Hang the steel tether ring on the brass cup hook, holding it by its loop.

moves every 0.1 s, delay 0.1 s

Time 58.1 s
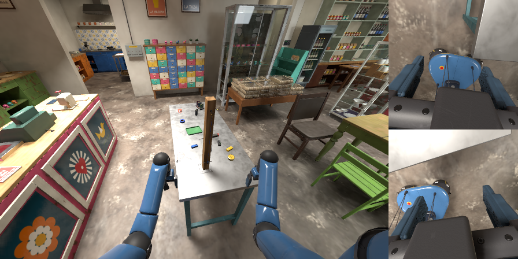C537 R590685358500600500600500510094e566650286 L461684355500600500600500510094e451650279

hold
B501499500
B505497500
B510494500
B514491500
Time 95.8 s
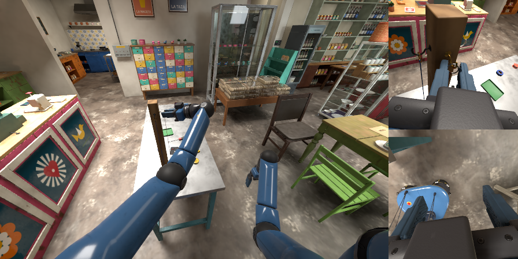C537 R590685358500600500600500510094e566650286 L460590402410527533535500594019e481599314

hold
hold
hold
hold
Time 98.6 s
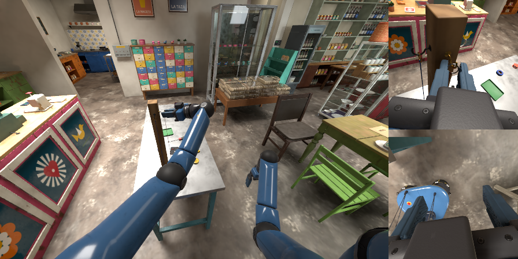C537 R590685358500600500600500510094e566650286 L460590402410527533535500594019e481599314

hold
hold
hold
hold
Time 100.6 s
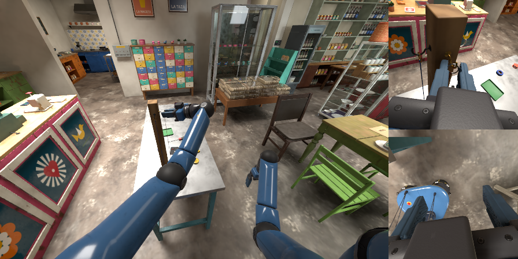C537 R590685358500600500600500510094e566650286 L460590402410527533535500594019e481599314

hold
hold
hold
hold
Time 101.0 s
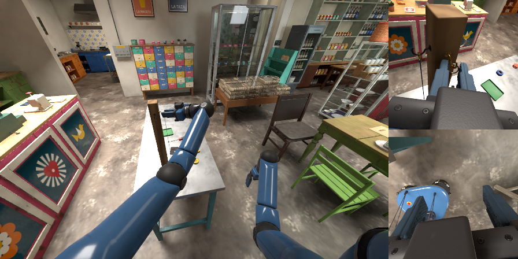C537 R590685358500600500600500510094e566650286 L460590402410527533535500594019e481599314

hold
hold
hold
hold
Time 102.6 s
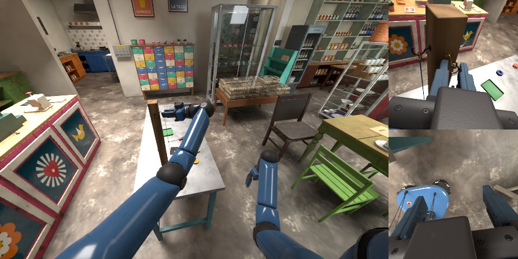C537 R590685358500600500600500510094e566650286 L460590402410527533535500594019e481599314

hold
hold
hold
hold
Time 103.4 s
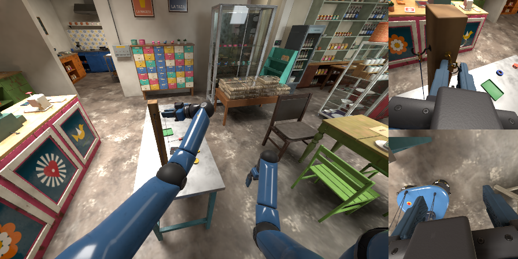C537 R590685358500600500600500510094e566650286 L460590402410527533535500594019e481599314

hold
hold
L500500499500500500513
hold
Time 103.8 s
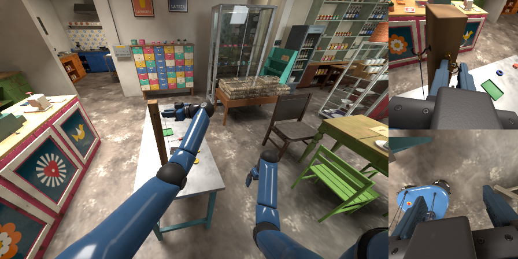C537 R590685358500600500600500510094e566650286 L460590402410527533535500594019e481599314

hold
hold
hold
hold
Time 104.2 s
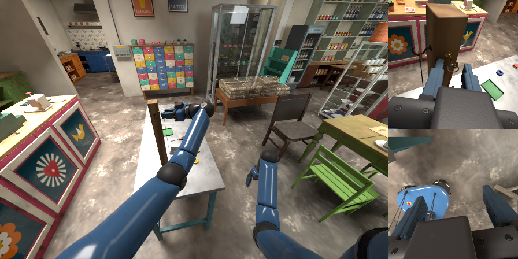C537 R590685358500600500600500510094e566650286 L460590402410527533535500594032e481599314

L501500500
L504499499
L509498496
L517498493
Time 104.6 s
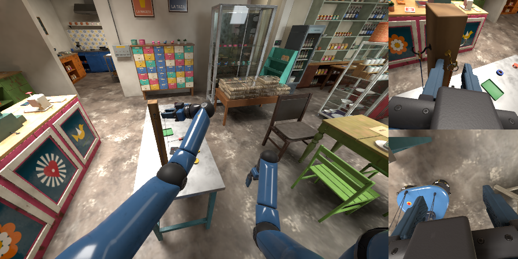C537 R590685358500600500600500510094e566650286 L461590402410527533535500594032e482599313

L525497490
L533496487
L536496486
L533497488
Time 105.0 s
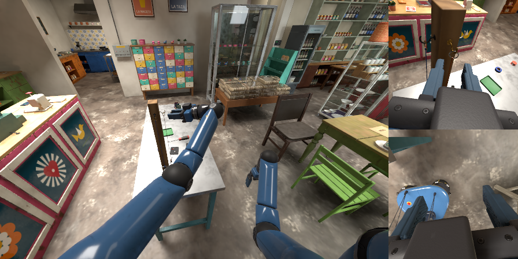C537 R590685358500600500600500510094e566650286 L474589397410527534535500594032e490595311

L526497490
L517498493
L510499496500500500500
L504500498
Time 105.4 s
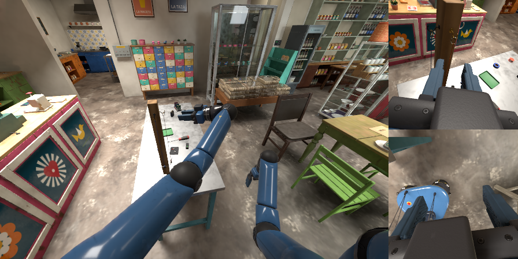C537 R590685358500600500600500510094e566650286 L484588393410527533535500594032e494591309

hold
hold
hold
hold
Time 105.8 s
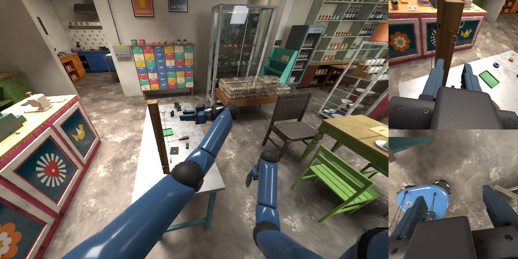C537 R590685358500600500600500510094e566650286 L485588393410527534535500594032e495591309

hold
hold
hold
hold
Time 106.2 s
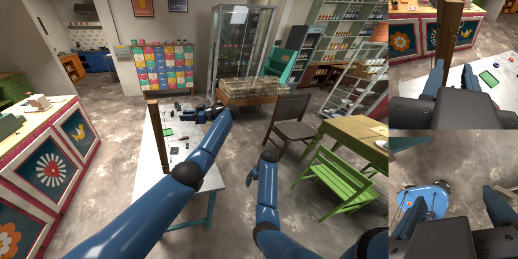C537 R590685358500600500600500510094e566650286 L485588393410527534535500594032e495591309

hold
hold
hold
hold
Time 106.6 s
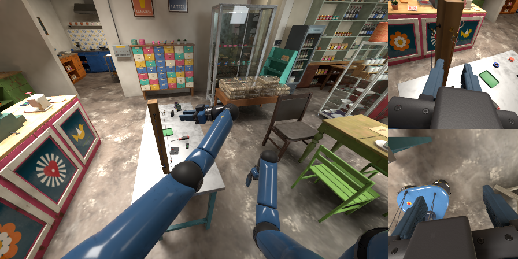C537 R590685358500600500600500510094e566650286 L485588393410527534535500594032e495591309

hold
hold
hold
hold
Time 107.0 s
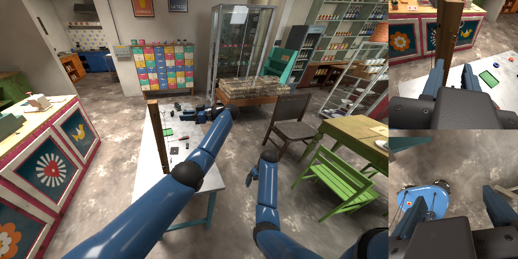C537 R590685358500600500600500510094e566650286 L485588393410527534535500594032e495591309

hold
hold
hold
hold
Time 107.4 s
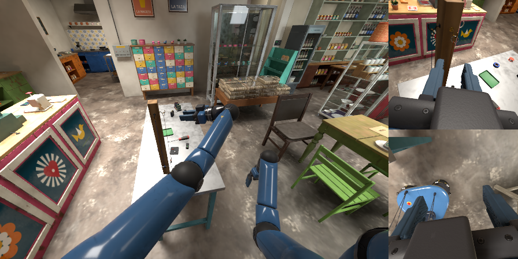C537 R590685358500600500600500510094e566650286 L485588393410527534535500594032e495591309

done
